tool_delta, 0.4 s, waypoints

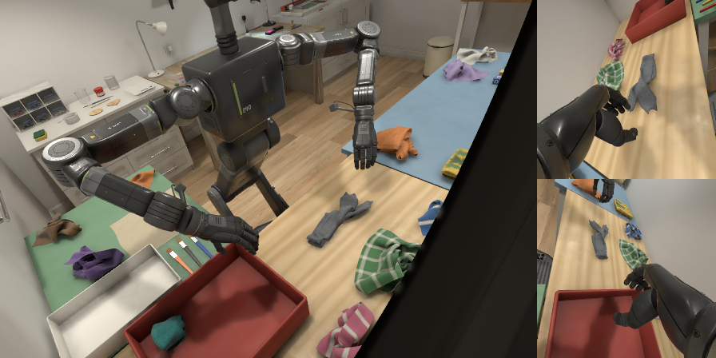R -189 626 494, 5 100 0, 98 -5 19, 59, tips 15 10 124, 21 84 125, 4 84 125, -13 85 122, -27 87 110. L 201 700 865, -1 100 -7, 21 7 97, 39, tips 15 -20 124, 21 -74 125, 4 -75 126, -13 -75 122, -28 -77 109. Base. Camera 1619, -11 64 76, 99 17 0

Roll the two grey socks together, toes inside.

R499500500500500500499t500500500i500500500m500500500r500500500l500500500 L535441587499501504501t500500500i500500500m500500500r500500500l500501500 B500500500
